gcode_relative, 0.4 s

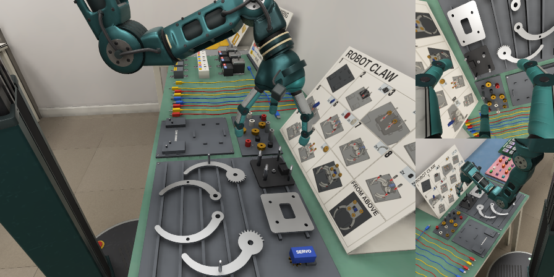R 378 -272 153, 0 0 -100, -21 98 0, 134, tips 0 -75 153, 65 37 153, -65 37 153. Base. Camera 17 -581 446, 43 69 -58, 84 -54 -2

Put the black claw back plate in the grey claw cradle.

G91 G1 X22.0 Y-12.3 Z-6.8 A0.1 B0.0 C-6.9 S111.0
M100 (thumb) 0.0 4.5 1.2
M100 (index) -12.7 -7.2 1.2
M100 (middle) 12.7 -7.2 1.2
